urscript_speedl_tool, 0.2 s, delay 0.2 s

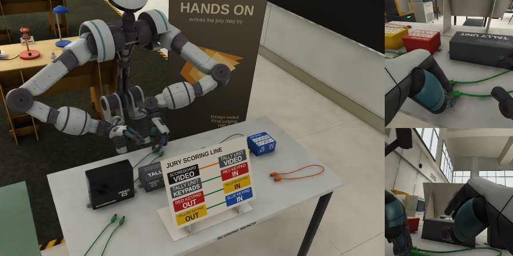R -211 1164 1472, 85 44 -30, 22 -80 -56, 30, tips 21 33 153, 30 83 155, 6 83 155. L -126 1238 1522, -20 87 -46, -88 5 48, 0, tips 21 -42 153, 24 -70 155, 8 -54 88. Base. Camera 1268, 3 58 81, 100 -6 0

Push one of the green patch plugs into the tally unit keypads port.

speedl(in_tool([0.001, -0.003, -0.005, -0.05, -0.01, 0.04]), a=5) # right
rq_move(192) # right
set_thumb([0.000, 0.000, 0.000]) # right
set_index([0.000, 0.000, 0.000]) # right
set_middle([0.000, 0.000, 0.000]) # right
speedl(in_tool([0.054, -0.011, -0.034, -0.34, -0.40, 0.01]), a=5) # left
rq_move(254) # left
set_thumb([0.004, 0.014, 0.005]) # left
set_index([0.000, -0.006, 0.006]) # left
set_middle([0.000, 0.000, -0.013]) # left
set_base([0.000, 0.000, 0.00])
